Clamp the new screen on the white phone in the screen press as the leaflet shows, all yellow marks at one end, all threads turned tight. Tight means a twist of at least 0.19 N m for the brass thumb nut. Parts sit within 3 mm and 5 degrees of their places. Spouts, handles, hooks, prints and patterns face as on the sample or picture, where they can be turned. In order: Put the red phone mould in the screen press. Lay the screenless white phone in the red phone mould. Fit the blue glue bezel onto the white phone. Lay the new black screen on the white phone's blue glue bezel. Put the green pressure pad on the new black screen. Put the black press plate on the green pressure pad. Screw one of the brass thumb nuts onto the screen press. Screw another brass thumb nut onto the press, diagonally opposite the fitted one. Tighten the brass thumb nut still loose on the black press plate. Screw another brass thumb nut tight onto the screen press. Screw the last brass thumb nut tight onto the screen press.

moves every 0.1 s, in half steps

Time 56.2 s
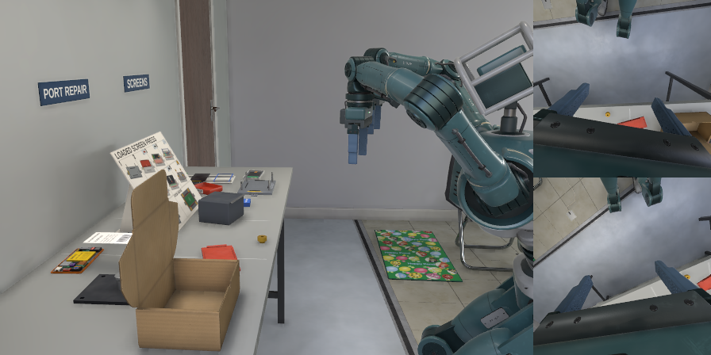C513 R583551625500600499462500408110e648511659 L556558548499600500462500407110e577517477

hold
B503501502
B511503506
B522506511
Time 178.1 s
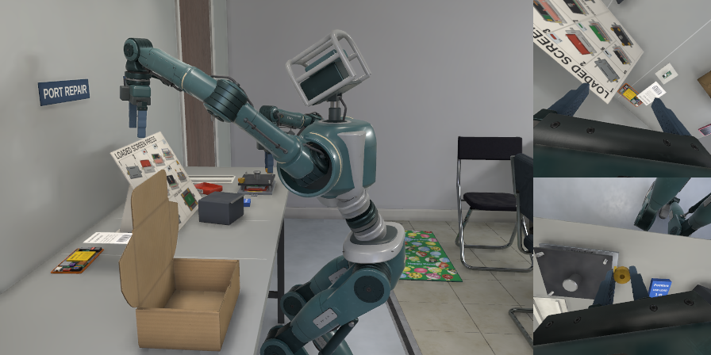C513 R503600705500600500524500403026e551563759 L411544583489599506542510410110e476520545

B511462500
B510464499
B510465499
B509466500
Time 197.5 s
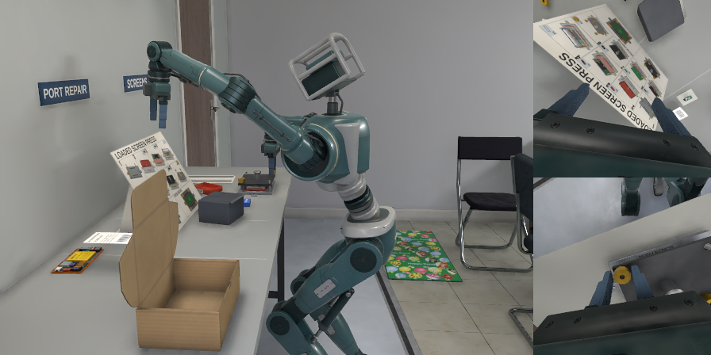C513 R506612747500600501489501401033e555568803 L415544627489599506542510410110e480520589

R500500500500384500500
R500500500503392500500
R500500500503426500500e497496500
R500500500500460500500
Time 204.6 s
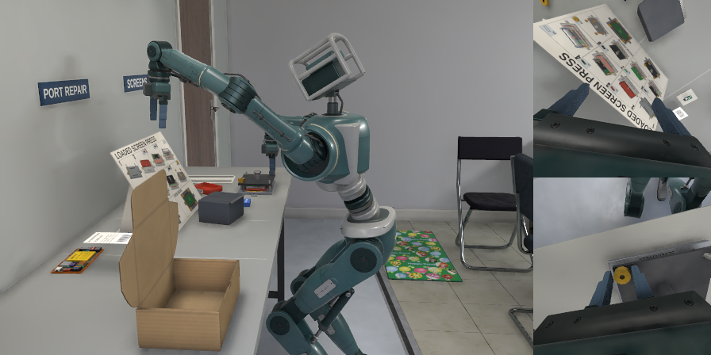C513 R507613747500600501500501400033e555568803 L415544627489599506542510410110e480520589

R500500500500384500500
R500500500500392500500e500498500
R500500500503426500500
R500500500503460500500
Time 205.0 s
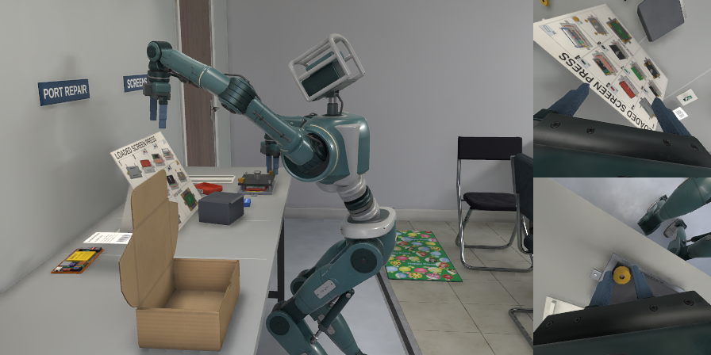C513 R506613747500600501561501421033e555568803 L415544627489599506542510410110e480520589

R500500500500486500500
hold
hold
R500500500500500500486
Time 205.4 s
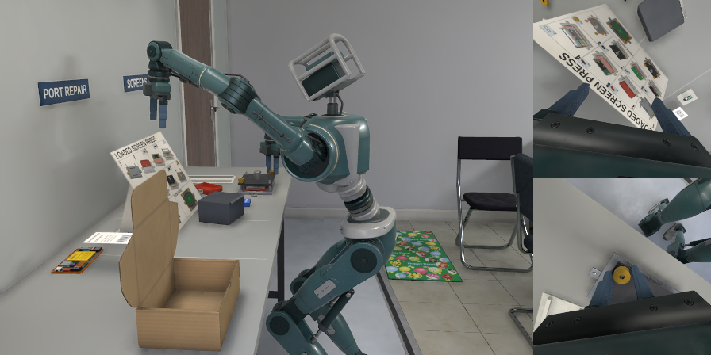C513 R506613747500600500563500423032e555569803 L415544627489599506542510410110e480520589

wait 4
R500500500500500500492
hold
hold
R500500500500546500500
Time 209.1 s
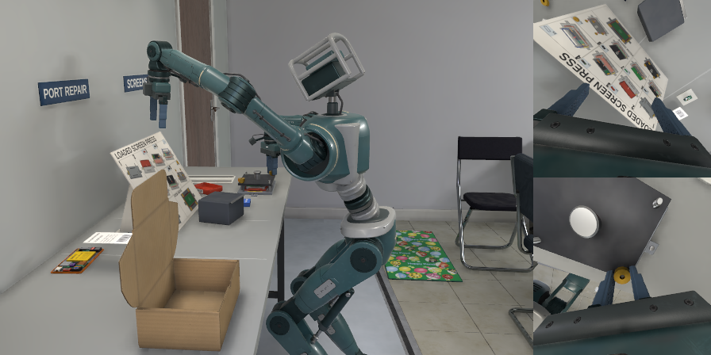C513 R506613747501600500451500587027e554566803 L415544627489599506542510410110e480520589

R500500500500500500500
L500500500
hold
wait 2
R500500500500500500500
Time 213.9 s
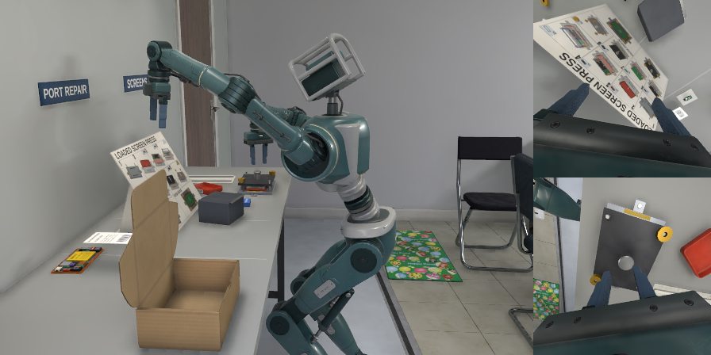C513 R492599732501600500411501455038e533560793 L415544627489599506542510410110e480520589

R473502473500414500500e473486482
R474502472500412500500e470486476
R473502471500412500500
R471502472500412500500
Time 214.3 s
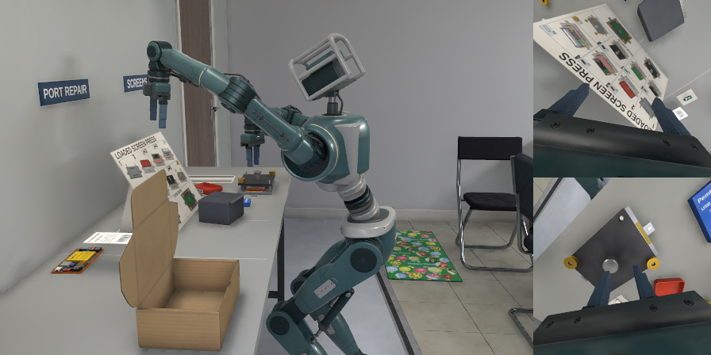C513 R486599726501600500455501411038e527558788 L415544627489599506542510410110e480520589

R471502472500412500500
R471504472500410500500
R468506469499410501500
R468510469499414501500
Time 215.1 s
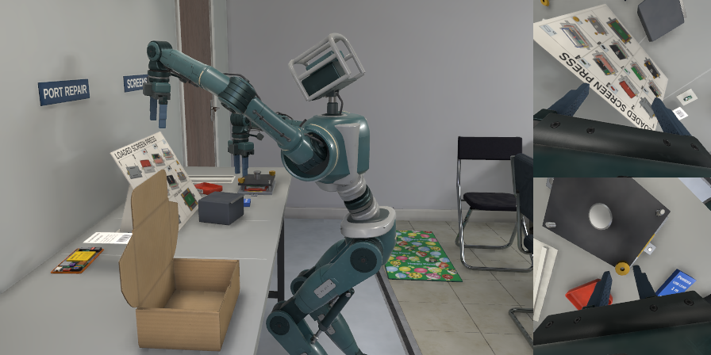C513 R475606715500600500563500423038e514565777 L415544627489599506542510410110e480520589

R497538497500468500500
R500528500500488500481
R501516499e503500503
hold
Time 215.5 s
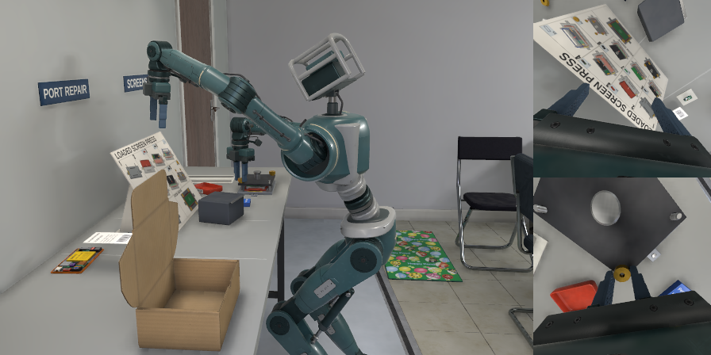C513 R475612714501600500574500433026e514567777 L415544627489599506542510410110e480520589

hold
hold
hold
R499498501500500500492
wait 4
R499498501500546500500
R499498501500594500500
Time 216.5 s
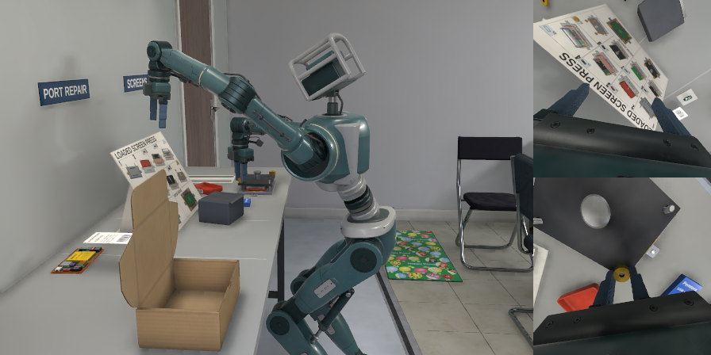C513 R475612715500600500565500424026e514567777 L415544627489599506542510410110e480520589

R500498500500614500500
R500498500500616500500
R500498500500614500500
R501498499499614501500
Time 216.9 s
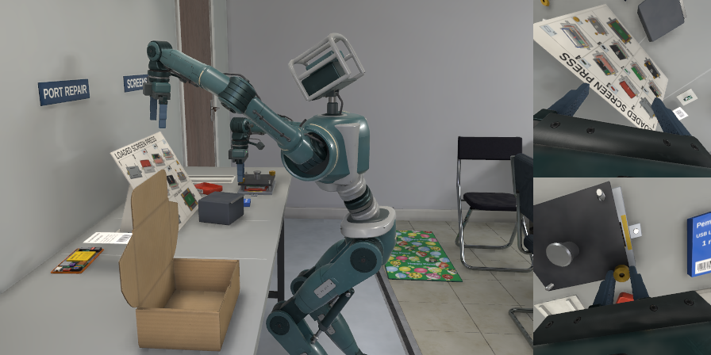C513 R475612715500600500478500402026e515567777 L415544627489599506542510410110e480520589

R500498497499616501500
R500498497497614500500
R500498497497614500500
R499498496497614500500
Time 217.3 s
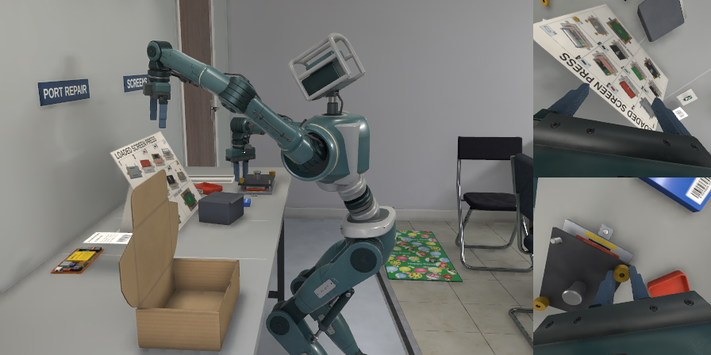C513 R475612715501600501413501451026e515566777 L415544627489599506542510410110e480520589

R499498496497614500500
R499498496499614501500
R497500494499616501500
R497500494499616501500
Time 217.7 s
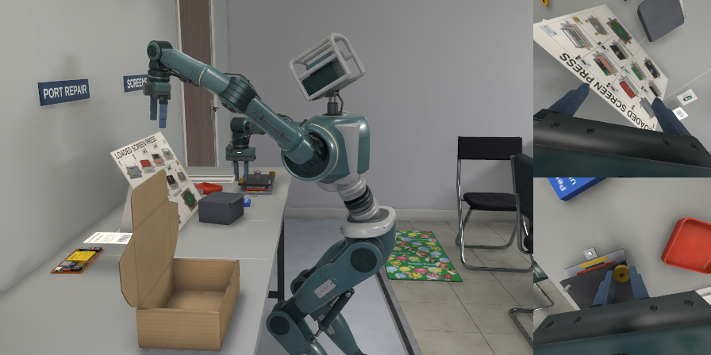C513 R475612715501600501405501531026e515566777 L415544627489599506542510410110e480520589

R497500494499616501500e501488501
R496500496499616501500
R496500496499614501500
R493500496499616501500
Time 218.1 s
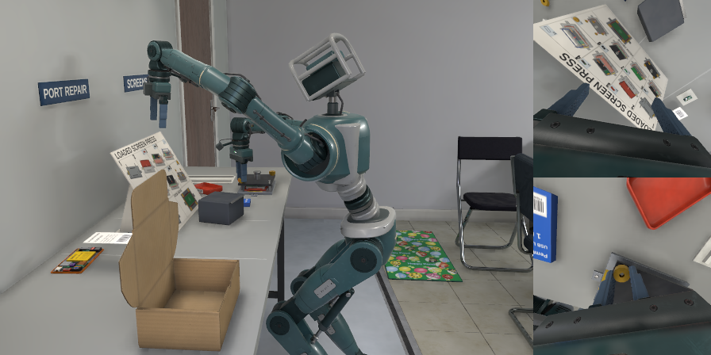C513 R476612715502600500460500592026e515564778 L415544627489599506542510410110e480520589

R493500496500616503500
R494500497500616503500
R494500497500614503500
R493500499500614503500
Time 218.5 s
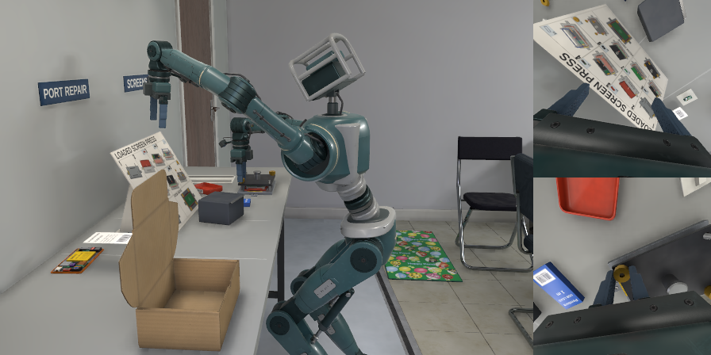C513 R475612715502600500541499591025e515564777 L415544627489599506542510410110e480520589

R494500500500616503500
R494500500500616503500
R494500500500616503500
R494500500501610501500
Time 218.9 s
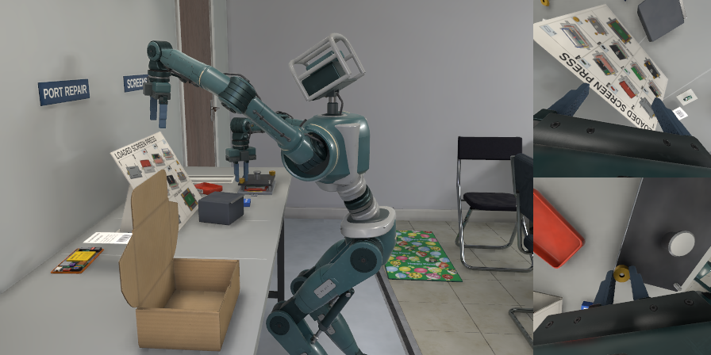C513 R475612714501600499595499531025e515563778 L415544627489599506542510410110e480520589

R496500501501578501500
R496500501501540501510
R496500501501516501508
hold
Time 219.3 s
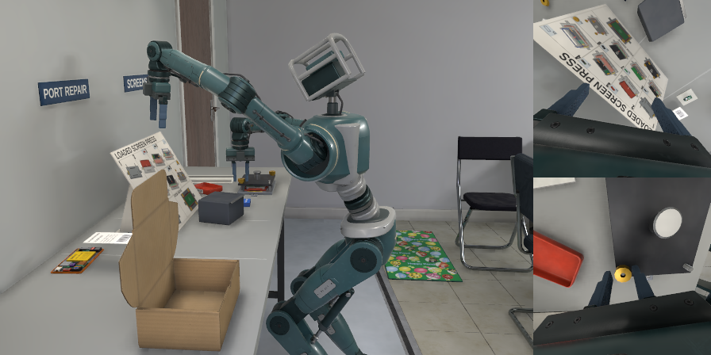C513 R475612715500600500600500504033e515563778 L415544627489599506542510410110e480520589

R500500500
R500500500500492500500
R500500500500454500500
R500500500500412500500
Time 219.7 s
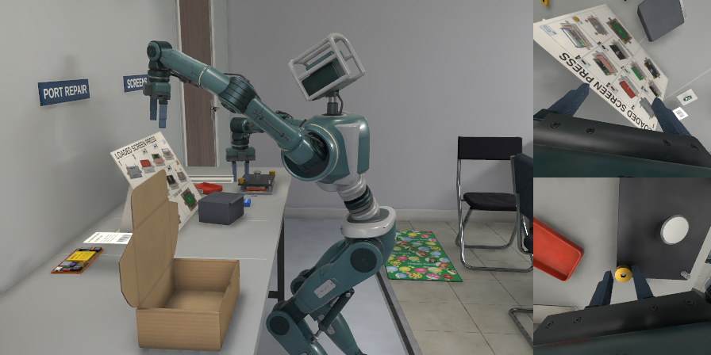C513 R475612715500600500597500526033e515563778 L415544627489599506542510410110e480520589

R500500500501390501500
R500500500501386501500
R501500501500386500500
R501500501501384499500
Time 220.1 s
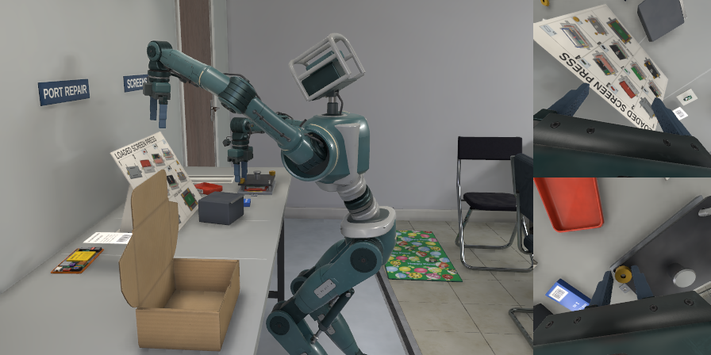C513 R475612715500600500546500589033e515564778 L415544627489599506542510410110e480520589

R500500500500384500500
R500500497500384500500
R500500500501386501500
R500500500501386501500
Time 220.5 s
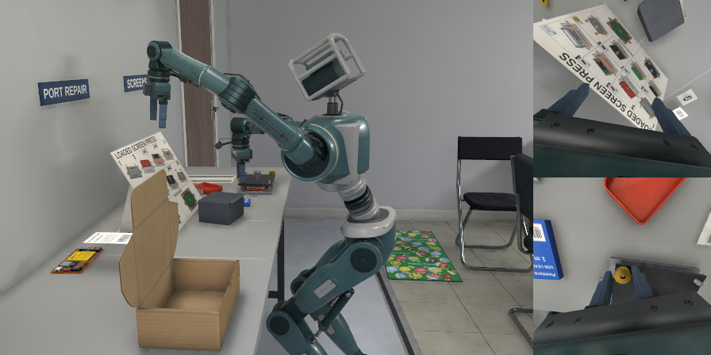C513 R475612715500600500475500597033e515565777 L415544627489599506542510410110e480520589

R500500500500386500500
R500500500500386500500e501496501
R500500500500386500500
R500500500501386501500
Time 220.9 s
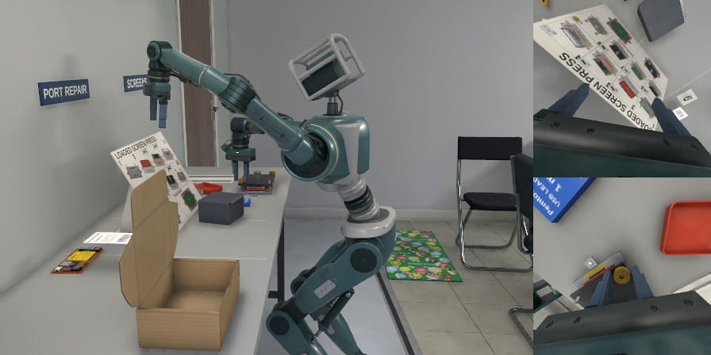C513 R475612715500600500407500537033e515565777 L415544627489599506542510410110e480520589

R500500500500386500500
R500500500500386500500
R500500500500386500500
R500500500501386501500
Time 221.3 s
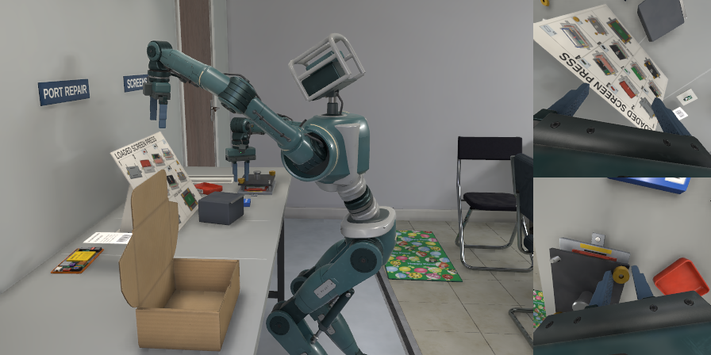C513 R475612715500600500410500456033e515566777 L415544627489599506542510410110e480520589

R500500500501384501500
R500500500501386499500
R500500500501384499500
R500500500500390500500
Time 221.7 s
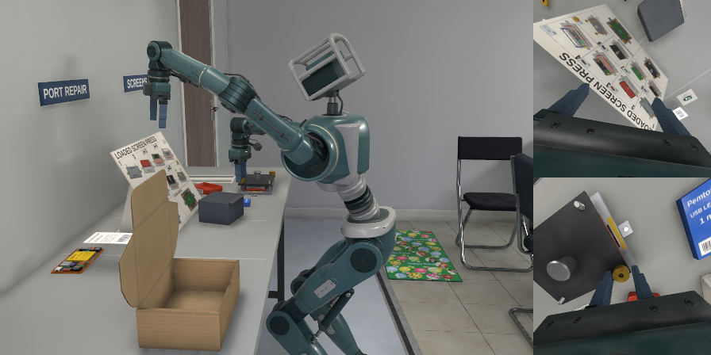C513 R475612715501600500473500404033e514567777 L415544627489599506542510410110e480520589

R500500500500418500500
R500500500500452500500
R500500500500480500500
R500500500
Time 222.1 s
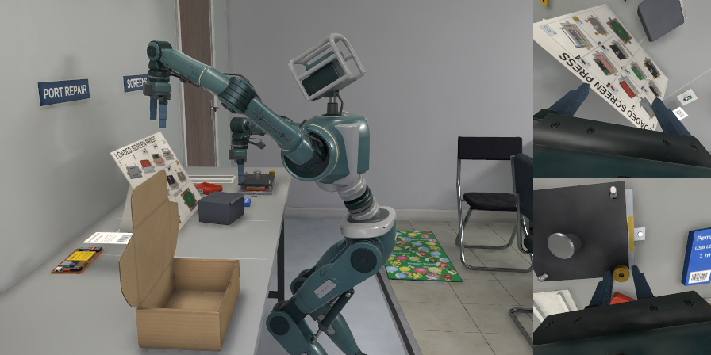C513 R475612715501600500504500400033e515567777 L415544627489599506542510410110e480520589

hold
R500500500500500500486
hold
hold
hold
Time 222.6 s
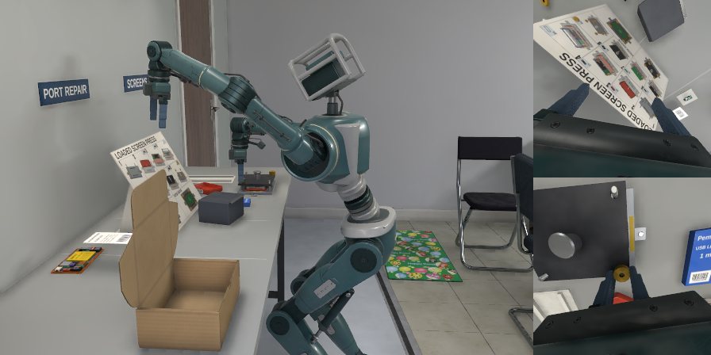C513 R475612715501600500504500400025e515567777 L415544627489599506542510410110e480520589

hold
R500500497500500500493
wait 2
R500500500500546500500
R500500500500592500500
R500500500500616500500
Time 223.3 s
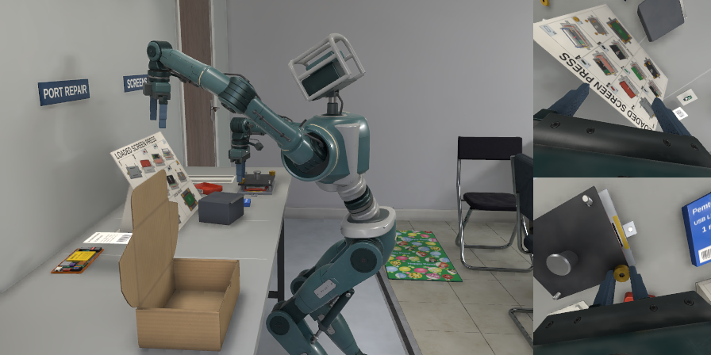C513 R475612715501600500472500404025e515567777 L415544627489599506542510410110e480520589

R500500497500612500500e500490500
R500500497500602500500
R500500497499586501500
R500500497499562501500
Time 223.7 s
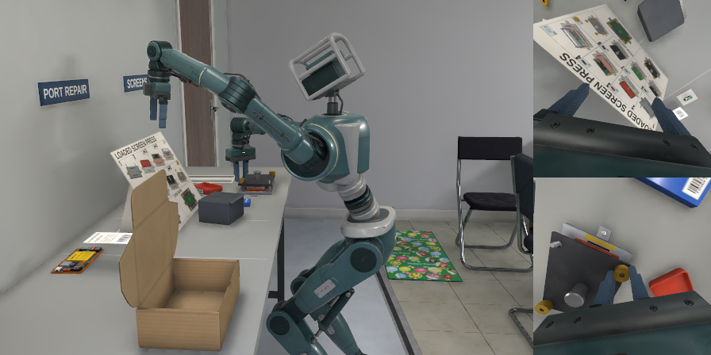C513 R475612715501600500412501452025e515566778 L415544627489599506542510410110e480520589

R499500496500540500500
R499500496500530500500
R499500496499528501500
R499500496499528501500
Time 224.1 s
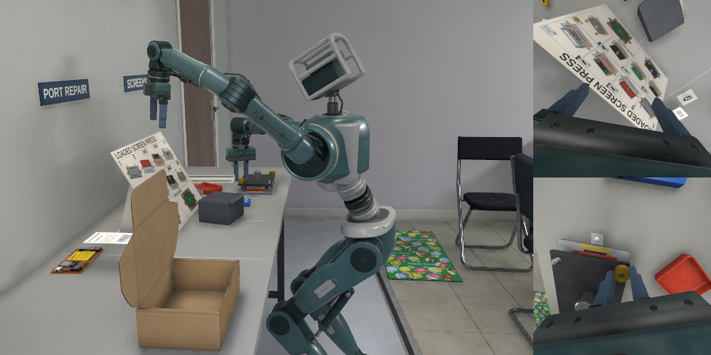C513 R475612715501600500404501473025e515566778 L415544627489599506542510410110e480520589

R499500496499528501500
R499500496499528501500
R499500496499528501500
R499500496499526501500
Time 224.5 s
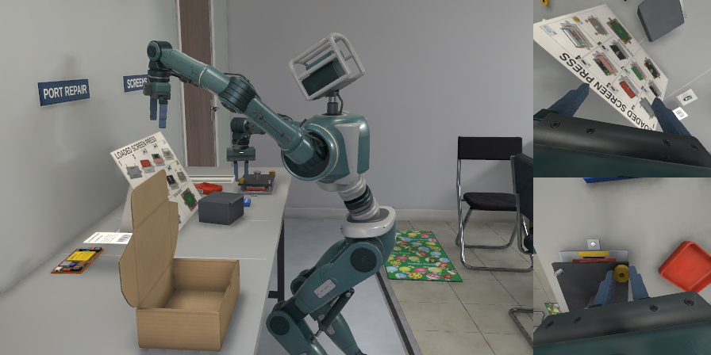C513 R475612715501600500400501492025e515566778 L415544627489599506542510410110e480520589

R497500497499528501500
R497500497499528501500
R497500497499532501500
R496500496499550501500
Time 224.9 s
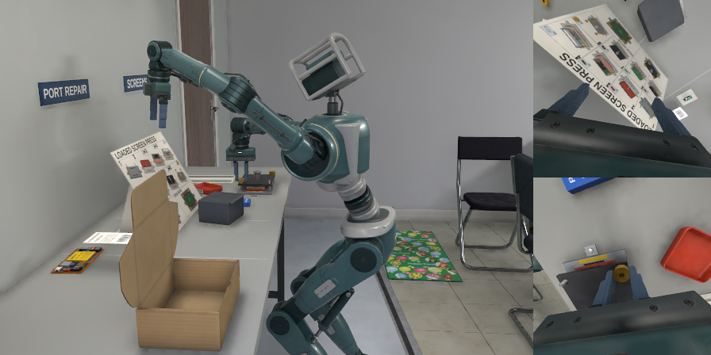C513 R475612715501600500401501514025e515566778 L415544627489599506542510410110e480520589

R496500496499570501500
R496500496499580501500
R496500496499582501500
R496500496499582501500
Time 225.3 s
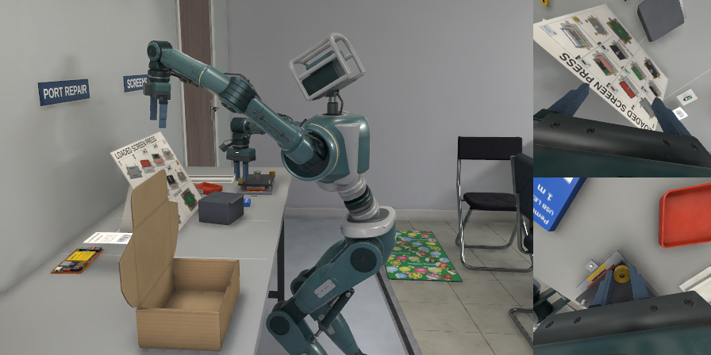C513 R475612715501600500418501558026e515566778 L415544627489599506542510410110e480520589

R500500500500488500500
hold
hold
hold
hold
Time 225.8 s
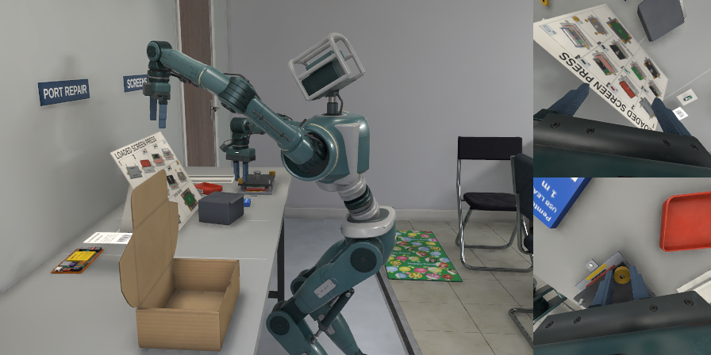C513 R475612714501600500415501553027e515566777 L415544627489599506542510410110e480520589

R501500504500510500500
R501500504500520500500
R501500504500526500500
R503500503500526500500
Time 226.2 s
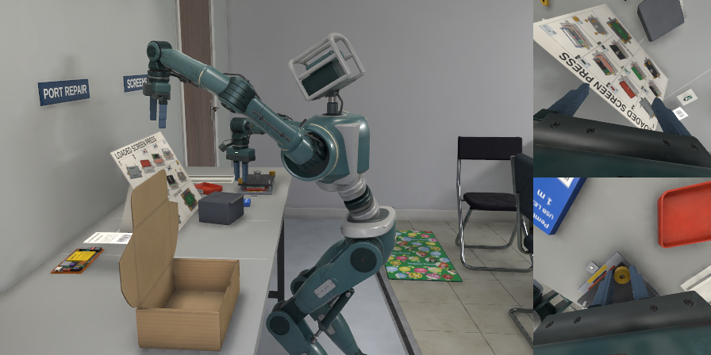C513 R475612715501600500421501562027e515566777 L415544627489599506542510410110e480520589

R503500503500526500500
R503500503501526499500
R503500503501526499500
R503500503501526499500
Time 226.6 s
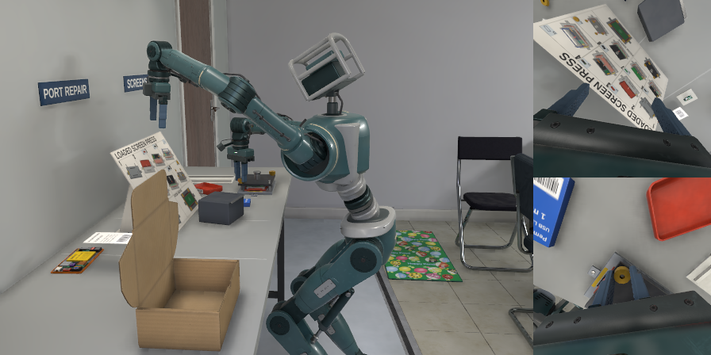C513 R475612715501600500431500572027e515566777 L415544627489599506542510410110e480520589

R500500500500496500500
hold
hold
hold
hold
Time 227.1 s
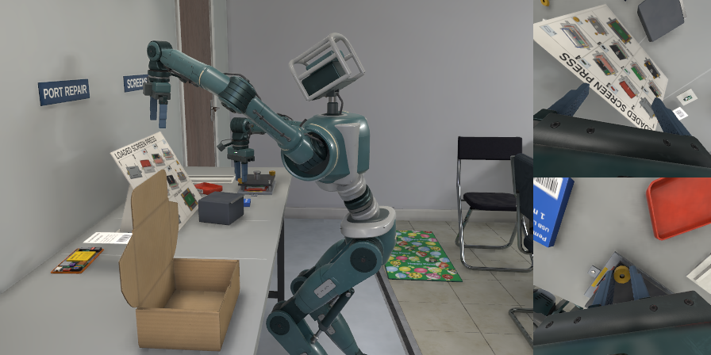C513 R475612715501600500431500573027e515566777 L415544627489599506542510410110e480520589

R499500499500506500500
R499500499500512500500
R499500499500512500500
hold
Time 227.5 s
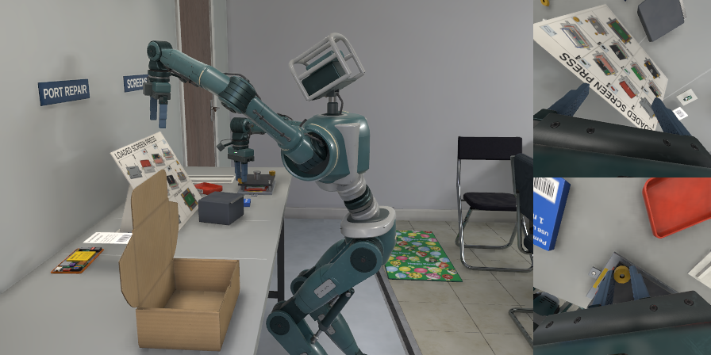C513 R475612715501600500435500576027e515566777 L415544627489599506542510410110e480520589

hold
R499500499500510500500
R499500499500516500500
R499500499500514500500
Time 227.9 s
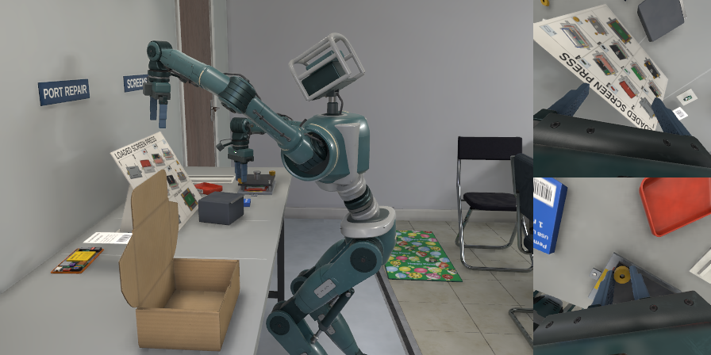C513 R475612715501600500439500579027e515566777 L415544627489599506542510410110e480520589

hold
R500500500
hold
R500500500500504500511
hold
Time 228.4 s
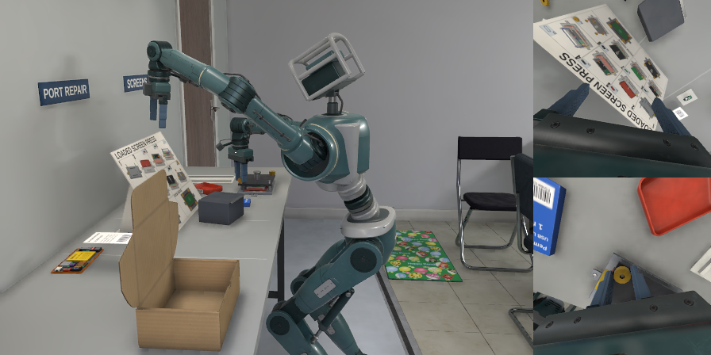C513 R475612715501600500440500580030e515566777 L415544627489599506542510410110e480520589

hold
hold
hold
hold
R500486500
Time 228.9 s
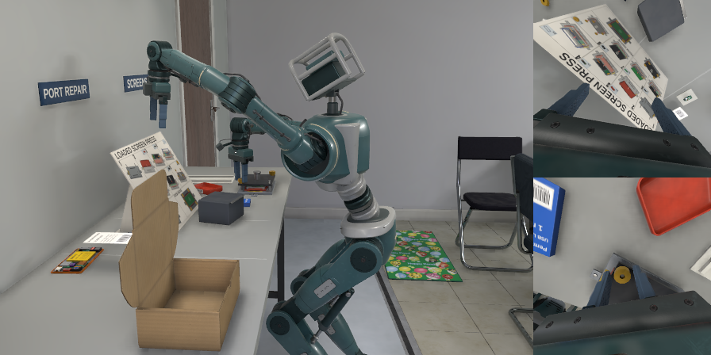C513 R475612715501600500441500581038e515566777 L415544627489599506542510410110e480520589

R499468501500500500503
R492446506499502501500
R478436514499504501500
R447448537500508500500
